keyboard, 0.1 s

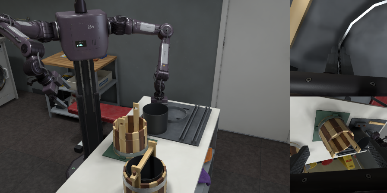R -380 562 1129, 43 82 37, -2 -40 92, 110. L 84 929 1584, 0 100 0, 100 0 1, 3. Base. Camera 1778, -1 45 89, 100 1 0

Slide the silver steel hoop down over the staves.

L> r5 x3
